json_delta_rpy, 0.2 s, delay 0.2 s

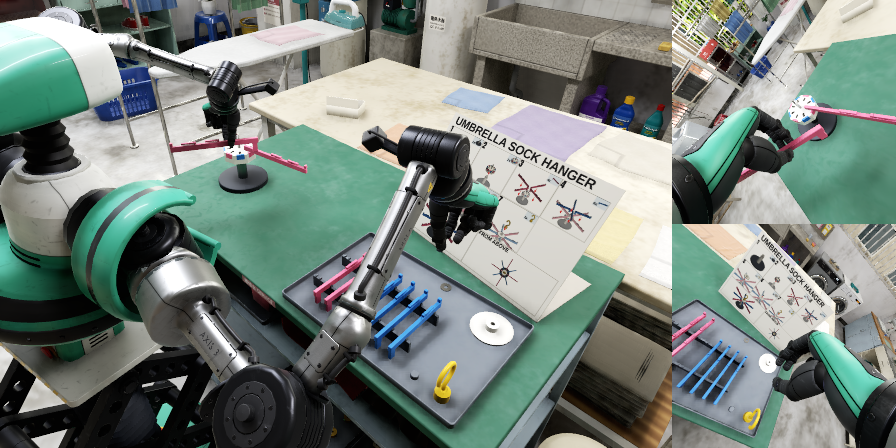R 333 -527 1132, 0 0 -100, 99 -17 0, 17, tips 15 31 125, 24 63 126, 6 63 126, -10 40 66, -21 39 60. L 490 93 1055, -1 9 -100, -61 -79 -7, 3, tips 15 -38 124, 24 -56 126, 6 -56 126, -10 -42 56, -22 -42 51. Base. Camera -218 -692 1578, 66 44 -61, 56 -83 0

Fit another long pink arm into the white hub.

{"left": {"position": {"x": 9.4, "y": 30.6, "z": -7.3}, "rotation": {"roll": -0.3, "pitch": 0.6, "yaw": 13.5}, "grip": 0.00}}
